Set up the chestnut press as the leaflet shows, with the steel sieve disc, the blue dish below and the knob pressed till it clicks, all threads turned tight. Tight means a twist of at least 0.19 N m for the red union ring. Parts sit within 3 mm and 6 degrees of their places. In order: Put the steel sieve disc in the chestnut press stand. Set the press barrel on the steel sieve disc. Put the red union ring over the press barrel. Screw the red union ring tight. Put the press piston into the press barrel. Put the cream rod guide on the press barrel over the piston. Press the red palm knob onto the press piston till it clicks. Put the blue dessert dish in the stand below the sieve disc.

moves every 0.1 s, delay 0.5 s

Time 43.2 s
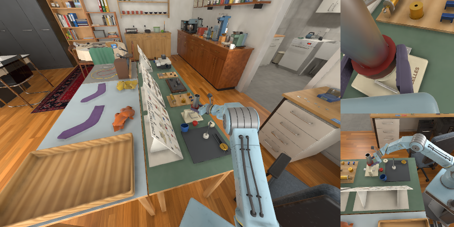C542 R549630420435525571574500568062e560572319

R491500506
R494500497
R500500491
R507500487
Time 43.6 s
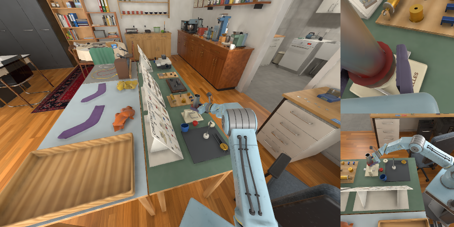C542 R547630424434525571573500568064e559575321

R510500484e502490495
R509500486
R507500494
R505499502
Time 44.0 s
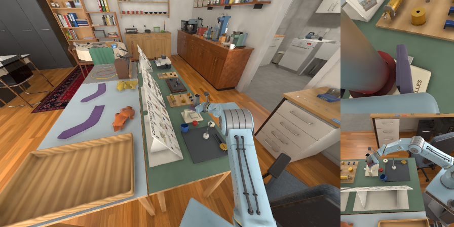C542 R545630424435525571574500567062e558574321

R499500509
R493501512
R489500514
R489500514
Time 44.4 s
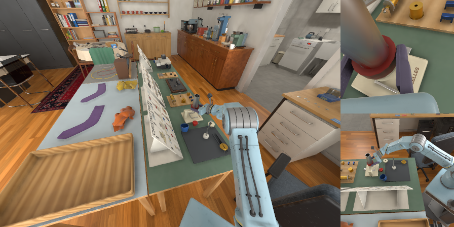C542 R549630419435525571574500567062e559572319

R490500506
R494500497
R501500491
R507500487
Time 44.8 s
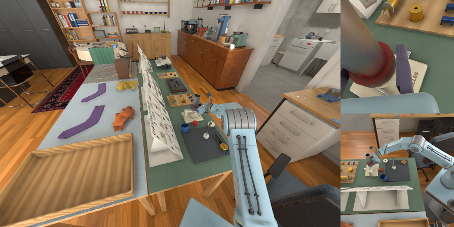C542 R547630424434526571573500568063e559575321

R509500485
R509500486
R508499494
R506499501
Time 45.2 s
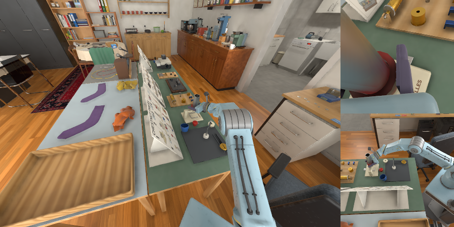C542 R545630424435525571574500567062e557574321

R500500509
R492501513
R489501514
R489501513
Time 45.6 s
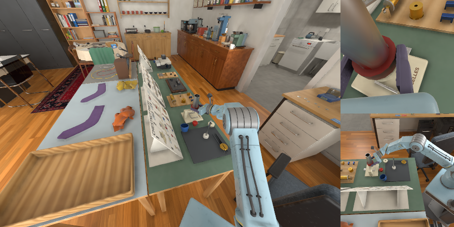C542 R550630420435525571574500567062e560571319

R491501506
R493500498
R500499491
R507499487e500491495
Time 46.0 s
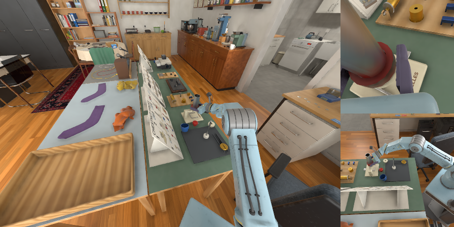C542 R547630424434525571573500568063e559575321

R510499484
R509499486
R508499493
R505499502
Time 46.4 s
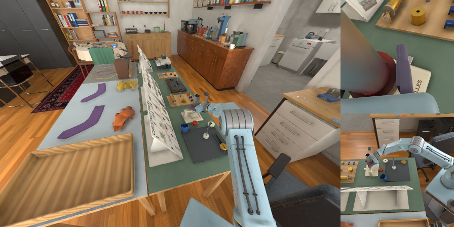C542 R545630424435526571574500567062e558574321

R499500509
R492501513
R489500515
R490500514
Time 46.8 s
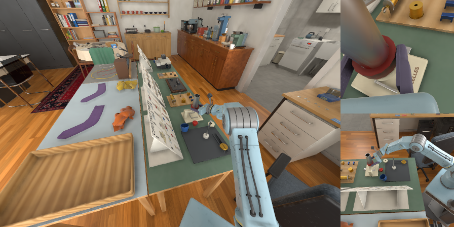C542 R549630419435525571574500567062e560571319

R494500509
hold
hold
R498500498
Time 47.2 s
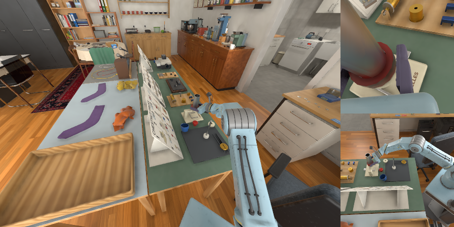C542 R547630424434526571573500568064e559575321

R495500494
R500500490
R506500487
R509500485
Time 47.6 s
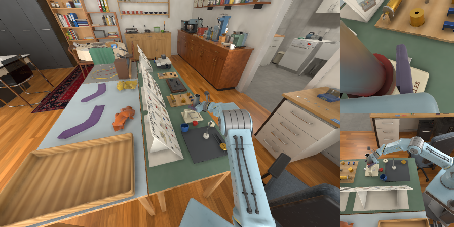C542 R545630426434526571573500568063e558576322

R509499486
R508499493
R505499502
R499500509
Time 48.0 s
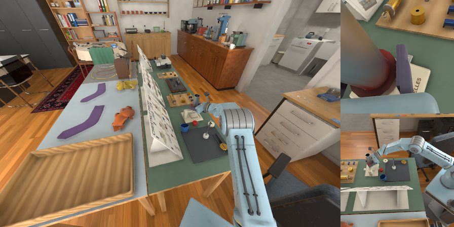C542 R547630422435525572574500567062e558573320

R492501512
R489501515
R489500514
R490500505
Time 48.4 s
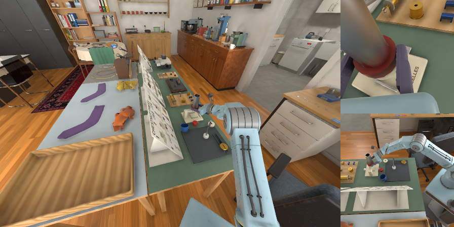C542 R550630420435525571574500568062e560572319

R493500497e492495498
R500499490e496492497
R506500487
R509500484
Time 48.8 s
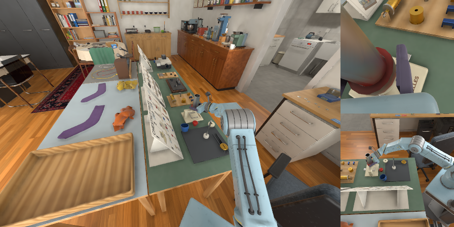C542 R545630425434526571573501568063e558576322

R509499486
R508499493
R505499502
R499501509
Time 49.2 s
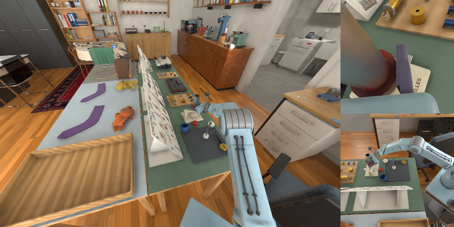C542 R547630422435525572574500567062e557573320

R492501512
R488501514
R488500514
R491500506
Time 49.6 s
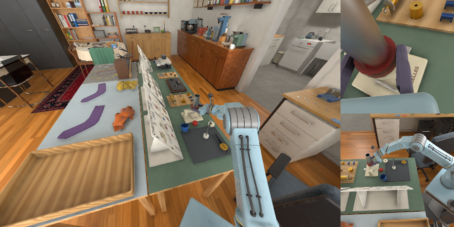C542 R550630420435525571574500568062e560572320

R493500497
R500500490
R506500487
R509499485
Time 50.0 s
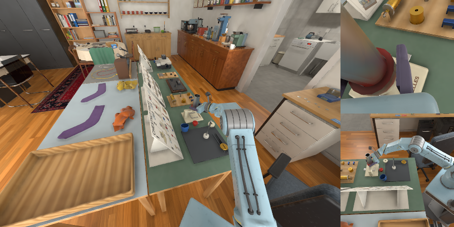C542 R545630426434526571573500568063e558576322

R509499486
R508499493
R505499502
R499500509
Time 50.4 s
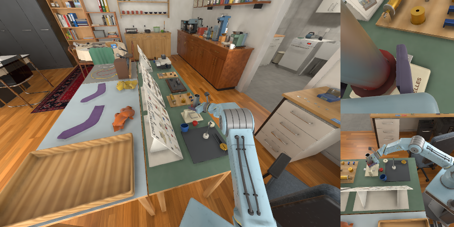C542 R546630422435526571574500567062e558573320

R492501512
R489501514
R489500513
R490501506e490504502
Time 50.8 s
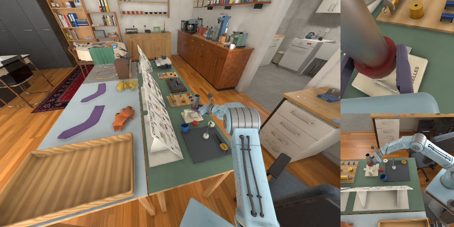C542 R550630421435525571574500568063e560572320

R493500497
R500500490
R507499487
R509500484
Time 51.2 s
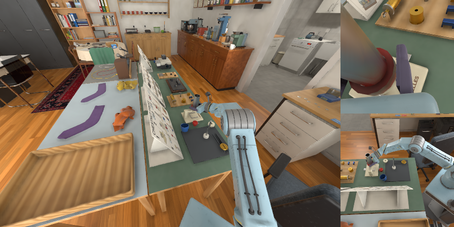C542 R545630425434526571573501568063e559576322

R509499486
R508499493
R505499502
R499501509
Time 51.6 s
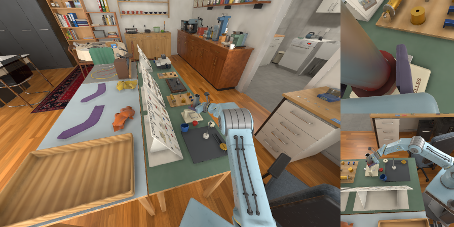C542 R547630422435526572574500567062e557573320

R492501512
R489500514
R489500514
R491500506
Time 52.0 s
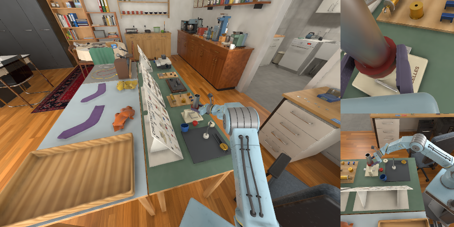C542 R550630421435525571574500568063e560572320

R493500497
R500500490
R507500487
R509500484
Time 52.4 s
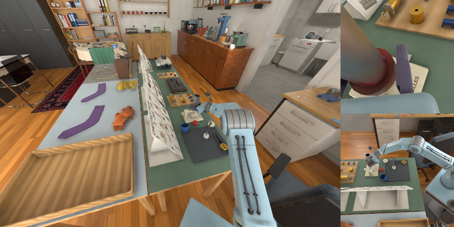C542 R545630425434526571573500568063e558576322

R509500486
R508500493
R505500502
R499500509
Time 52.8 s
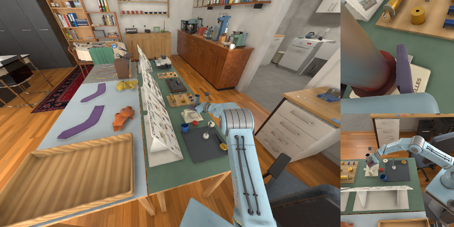C542 R546630422435525571574500567062e558573320

R492500512
R489500514
R490500514
R494500509
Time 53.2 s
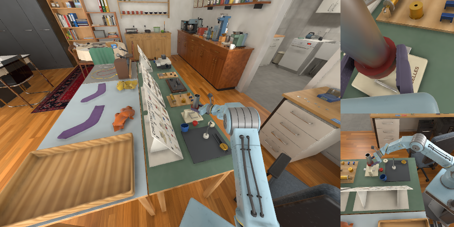C542 R550630420435525571574500567062e560572319

hold
R501500501
hold
R501500500
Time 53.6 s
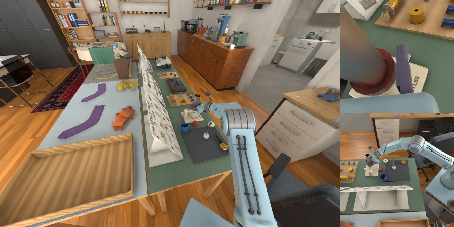C542 R545630425434526571573500568063e559576322

R498500497e494497499
R496500494
R500500490
R508500487
R510500484
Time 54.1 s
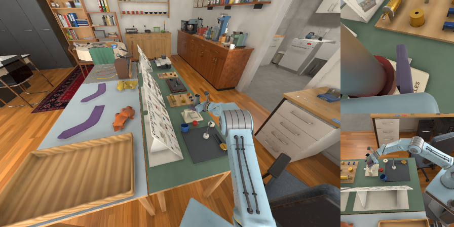C542 R545630426434526571574500568063e558576322

R509500486
R507500493
R505500502
R499500509
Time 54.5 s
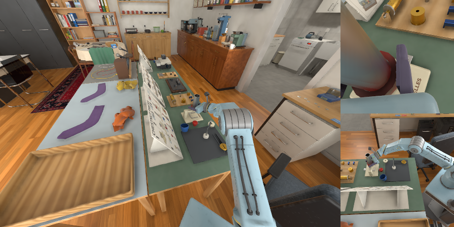C542 R547630422435525572574500567062e557573320

R493500512
R488500515
R488500514
R490500505
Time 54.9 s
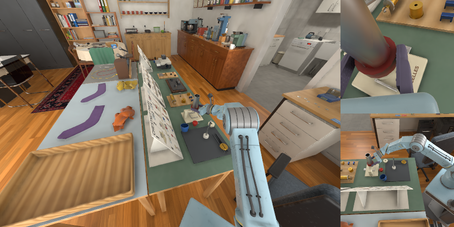C542 R550630420435525571574500568062e560572320

R494500497
R500500491
R507500487
R510500484
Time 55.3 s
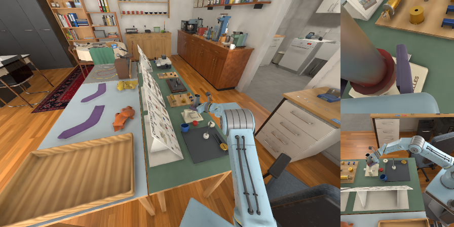C542 R545630425434526571573500568063e558576322

R511500484
R510501490
R508500498
R501499507
